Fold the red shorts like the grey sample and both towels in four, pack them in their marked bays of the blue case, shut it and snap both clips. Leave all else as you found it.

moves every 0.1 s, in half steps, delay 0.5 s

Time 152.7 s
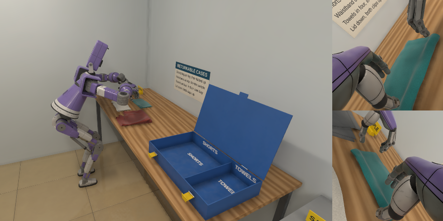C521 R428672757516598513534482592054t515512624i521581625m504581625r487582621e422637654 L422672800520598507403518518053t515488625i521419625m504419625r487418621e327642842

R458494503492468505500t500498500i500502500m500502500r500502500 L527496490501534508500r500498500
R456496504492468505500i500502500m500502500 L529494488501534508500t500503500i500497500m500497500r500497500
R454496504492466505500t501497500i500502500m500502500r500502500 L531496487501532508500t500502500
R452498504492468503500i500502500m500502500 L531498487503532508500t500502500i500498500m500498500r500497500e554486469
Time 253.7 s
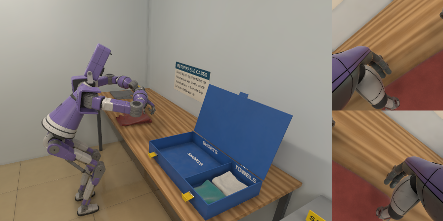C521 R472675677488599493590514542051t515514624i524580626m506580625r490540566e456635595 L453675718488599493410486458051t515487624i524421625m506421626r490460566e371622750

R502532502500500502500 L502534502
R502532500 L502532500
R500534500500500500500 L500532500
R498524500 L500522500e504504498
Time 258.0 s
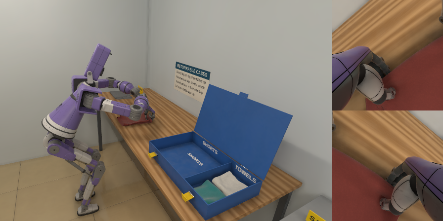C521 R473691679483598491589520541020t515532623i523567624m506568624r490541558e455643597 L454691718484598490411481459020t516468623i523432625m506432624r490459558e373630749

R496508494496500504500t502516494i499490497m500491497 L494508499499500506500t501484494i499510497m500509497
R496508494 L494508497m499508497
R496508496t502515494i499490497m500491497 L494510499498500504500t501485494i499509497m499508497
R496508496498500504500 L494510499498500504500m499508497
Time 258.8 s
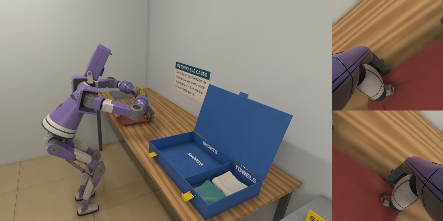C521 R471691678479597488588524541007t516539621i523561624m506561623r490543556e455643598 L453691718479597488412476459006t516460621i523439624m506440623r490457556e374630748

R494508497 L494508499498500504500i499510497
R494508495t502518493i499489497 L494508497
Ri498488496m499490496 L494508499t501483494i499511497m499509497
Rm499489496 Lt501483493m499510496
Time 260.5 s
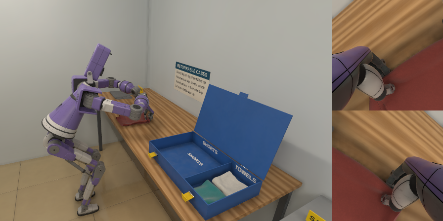C521 R469691678476596487587528540005t516539622i523559625m506559625r490543556e455642598 L451691717476596486413472459005t517461623i524440625m507441625r490457556e374630749

R492444495505498492500 L490442495505500492500m500511495e487468507
R489444493505498492500 L487444493505498492500i498513495
R487444493505498492500m500489495e503472490 L485446491505498492500
R487446491505498490500e503470488 L483446491505498492500t501479491
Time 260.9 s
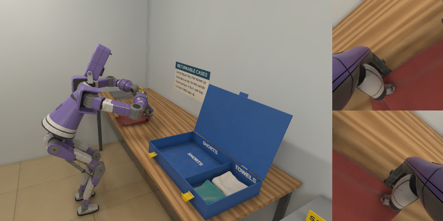C521 R468684677479597488588524541004t516539623i524558625m506559625r490543556e455640597 L450684716479597488412476459004t517461623i524440625m506442624r490457556e372627750

R485446491505498490500t502521491 L483446491505498492500
R485446491505498490500 L483446489507498489500
R487446493505496490500 L485446489507498489500
R490444495505496490500 L487446491505498492500
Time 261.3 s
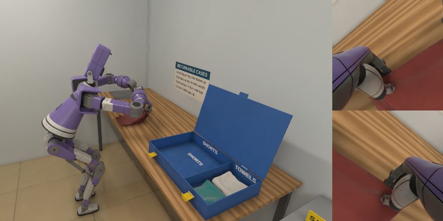C521 R466672676486599492589516542004t516539623i524558625m505558625r490543556e456635595 L448672715486599492411484458004t517460623i524440625m506442625r490457556e369621751

R492444495505498492500 L490444495505498492500
R494444497505498494500 L492444497505498492500
R496444496503500494500 L494444497503498494500e494466497
R496442498503500494500 L496444496504500496500
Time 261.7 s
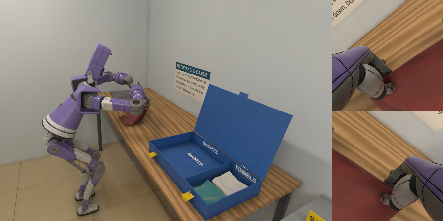C521 R464661674494600495589508544004t516539623i524558625m506558625r490543556e457630593 L444661713493600496411492456004t517460623i524441625m506441625r490457556e367616752

R496444498503500494500e498464504 L496444498504500496500
R498444500504500496500e498454496 L496442498503500494500m499512494
R498442498504500496500e496446494 L496442498503500494500
R498442498501500494500e494454497 L498444498504500496500
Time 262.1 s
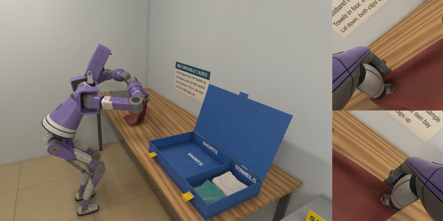C521 R462649673500600500589500546004t516539623i524558625m506558625r490543556e457625592 L442649712500600500411500454004t517460623i525440625m506441625r490457556e365612752

R500442500503500494500e492452497 L498442498504500496500
R500444500503500494500e490450495 L500444498503500494500
R500442500503500494500 L502442500503500494500
R502444502503500494500 L502444502503500494500
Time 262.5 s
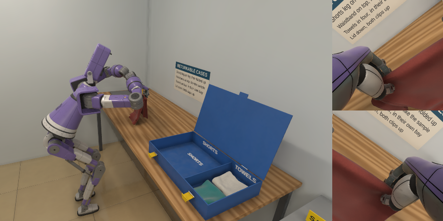C521 R462637673505600502589495546004t516539623i524558625m506558625r490543556e457617592 L442637712504600503411505454004t517460623i525440625m506441625r490457556e364605751

R506446503503500494500 L506446503503500494500
R510444505503500494500 L508446505503500494500
R510444505503500494500 L511444507503500494500
R511444507503500494500 L513446507503500494500
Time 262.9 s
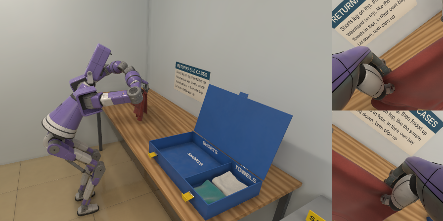C521 R462625673509600504588490546004t516539623i524558625m506558625r490543556e455607591 L441625711508600505412510454004t517460623i525440625m506441625r490457556e364600750

R511450507503500494500 L513450507503500494500
R508470503 L506470503
R504490502502500498500 L502490502502500498500
hold
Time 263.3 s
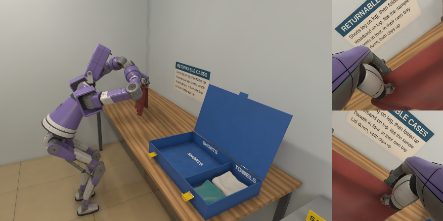C521 R463613674513599507588485545004t516539623i524558625m506558625r490543556e453601593 L443614712512599508412515455004t517460623i525440625m506441625r490457556e364595748

R500500500
hold
hold
hold
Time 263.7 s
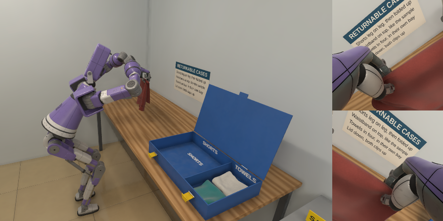C521 R465604675517598509587481545004t516539623i524558625m506558625r490543556e452597595 L445604714516598510413519455004t517460623i525440625m506441625r490457556e365592745

hold
hold
hold
hold
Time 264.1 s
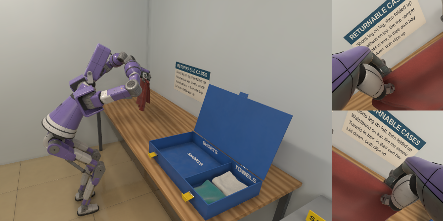C521 R465604675517598509587480545004t516539623i524558625m506558625r490543556e452597595 L445604714516598510413519455004t517460623i525440625m506441625r490457556e365592745

hold
hold
hold
hold
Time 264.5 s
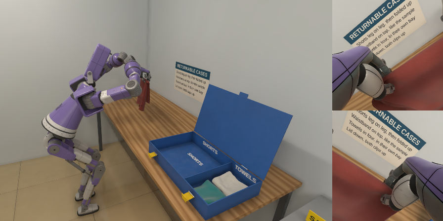C521 R465604675517598509587481545004t516539623i524558625m506558625r490543556e452597595 L445604714516598510413519455004t517460623i525440625m506441625r490457556e365592746

hold
hold
hold
hold
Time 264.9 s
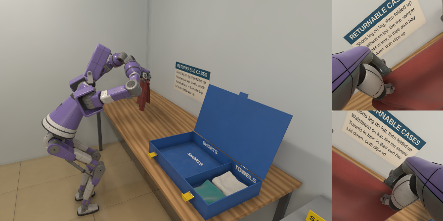C521 R465604675517598509587481545004t516539623i524558625m506558625r490543556e452597595 L445604714516598510413519455004t517460623i525440625m506441625r490457556e365592746

hold
hold
hold
hold
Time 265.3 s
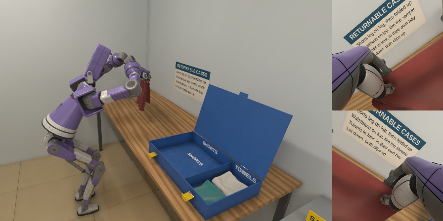C521 R465604675517598509587481545004t516539623i524558625m506558625r490543556e452597595 L445604714516598510413519455004t517460623i525440625m506441625r490457556e365592746

hold
hold
hold
hold
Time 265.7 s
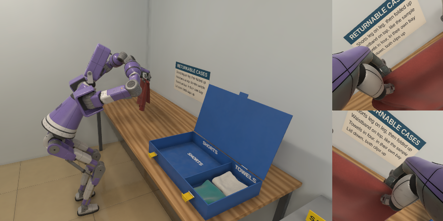C521 R465604675517598509587481545004t516539623i524558625m506558625r490543556e452597595 L445604714516598510413519455004t517460623i525440625m506441625r490457556e365592746

hold
hold
hold
hold
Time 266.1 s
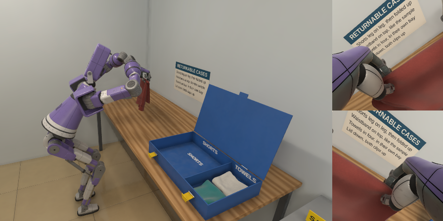C521 R465604675517598509587481545004t516539623i524558625m506558625r490543556e452597595 L445604714516598510413519455004t517460623i525440625m506441625r490457556e365592746

hold
hold
hold
hold
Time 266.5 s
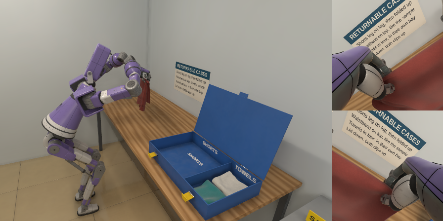C521 R465604675517598509587481545004t516539623i524558625m506558625r490543556e452597595 L445604714516598510413519455004t517460623i525440625m506441625r490457556e365592746

hold
hold
hold
hold
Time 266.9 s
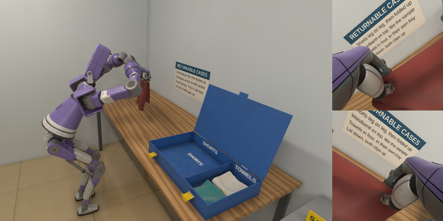C521 R465604675517598509587481545004t516539623i524558625m506558625r490543556e452597595 L445604714516598510413519455004t517460623i525440625m506441625r490457556e365592746

hold
hold
hold
hold
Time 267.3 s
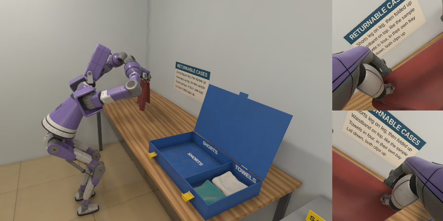C521 R465604675517598509587481545004t516539623i524558625m506558625r490543556e452597595 L445604714516598510413519455004t517460623i525440625m506441625r490457556e365592746

hold
hold
hold
hold
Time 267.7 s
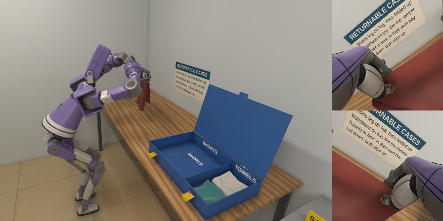C521 R465604675517598509587481545004t516539623i524558625m506558625r490543556e452597595 L445604714516598510413519455004t517460623i525440625m506441625r490457556e365592746

hold
hold
hold
B500499500
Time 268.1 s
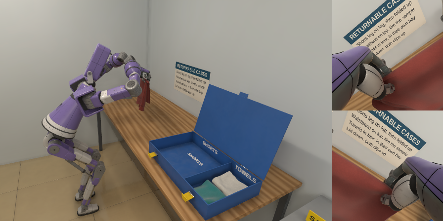C521 R465604675517598509587481545004t516539623i524558625m506558625r490543556e452597595 L445604714516598510413519455004t517460623i525440625m506441625r490457556e365592746

B500497500
B499495500
B499493500
B499492500
B499490500
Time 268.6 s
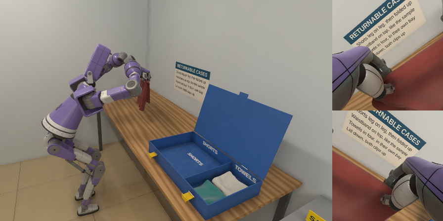C521 R465604675517598509587481545004t516539623i524558625m506558625r490543556e452597595 L445604714516598510413519455004t517460623i525440625m506441625r490457556e365592746

B499488501
B499486501
B498484500
B498482500
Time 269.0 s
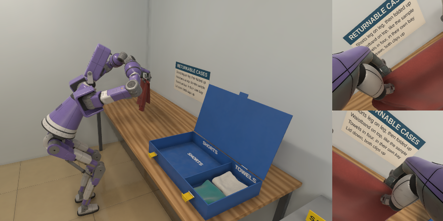C521 R466604673517598509587481545004t516539623i524558625m506558625r490543556e453597593 L446604712516598510413519455004t517460623i525440625m506441625r490457556e366592744

B498480501
B498479501
R500500498 B497477500
B497475500
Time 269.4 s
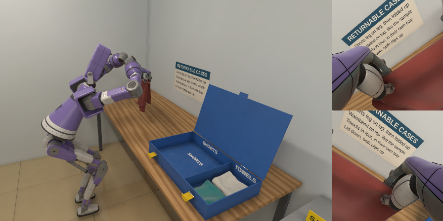C521 R468604669517598509587481545004t516539623i524558625m506558625r490543556e455597589 L448604708516598510413519455004t517460623i525440625m506441625r490457556e368592739

B497474501
B497473501
B497471501
B497470500
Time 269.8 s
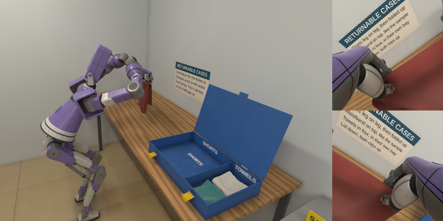C521 R471604662517598509587481545004t516539623i524558625m506558625r490543556e458597581 L451604700516598510413519455004t517460623i525440625m506441625r490457556e370592732

L500498498 B497469500
B497468501
B496467501
B496465501
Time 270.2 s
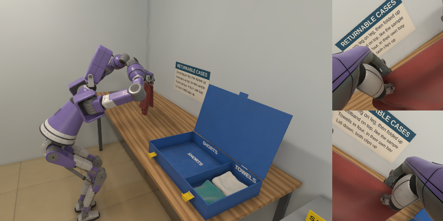C521 R474604652517598509587481545004t516539623i524558625m506558625r490543556e462597571 L454604690516598510413519455004t517460623i525440625m506441625r490457556e374592722

B496464501
B496463501
B496463501
B496461501
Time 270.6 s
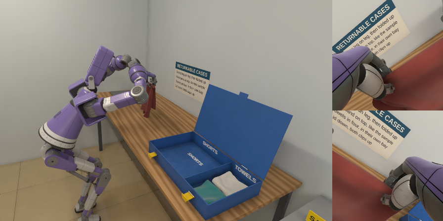C521 R480604639517598509587481546004t516539623i524558625m506558625r490543556e467597559 L459604678516598510413519455004t517460623i525440625m506441625r490457556e379592709

B496460501
B496459501
B495459501
B495460501
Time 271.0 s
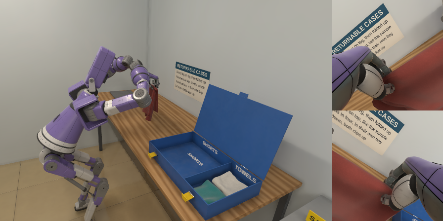C521 R485604626517598509587481546004t516539623i524558625m506558625r490543556e473597545 L465604664516598510413519454004t517460623i525440625m506441625r490457556e384592695

B496460501
B496458501
B495457501
B495458501
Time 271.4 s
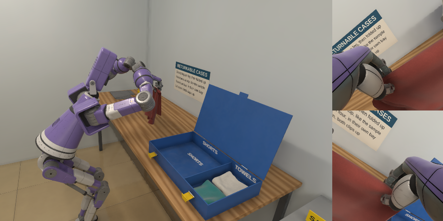C521 R491604611517598509587481546004t516539623i524558625m506558625r490543556e479597530 L471604649516598510413519454004t517460623i525440625m506441625r490457556e391592680

B496458501
B496458501
B495458501
B495459501
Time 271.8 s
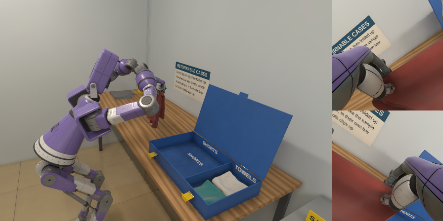C521 R498604595517598509586481546004t516539623i524558625m506558625r490543556e486597514 L477604633516598510413519454004t517460623i525440625m506441625r490457556e397592664

B496459501
B496459501
B496459501
B495460501
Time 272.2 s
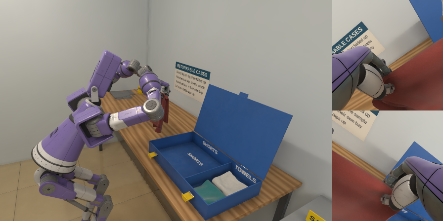C521 R505604579517598509586481547004t516539623i524558625m506558625r490543556e493597498 L484604617516598510414519454004t517460623i525440625m506441625r490457556e403592647

B495460501
B496461501
B496462501
B496463501
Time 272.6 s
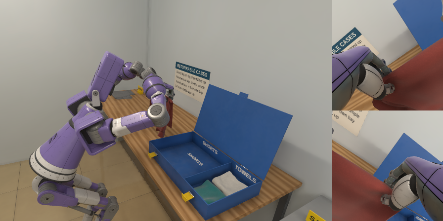C521 R511604563517598509586481547004t516539623i524558625m506558625r490543556e500597482 L490604601516598510414519453004t517460623i525440625m506441625r490457556e410592631

B496464501
B496465500
B497467500
B497467501
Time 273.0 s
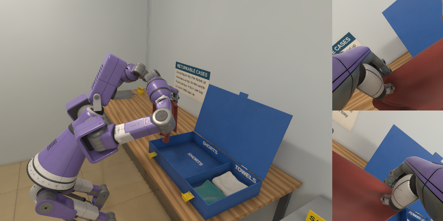C521 R517604547517598510586480547004t516539623i524558625m506558625r490543556e507597467 L497604585516598510414519453004t517460623i525440625m506441625r490457556e416592615

B497469501
B496470501
B497471501
B497472501
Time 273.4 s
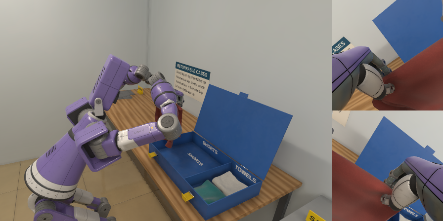C521 R524604533517598510586480547004t516539623i524558625m506558625r490543556e513597453 L503604571516598511414519453004t517460623i525440625m506441625r490457556e422592601

B497474500
B497476500
B498478501
B498479501
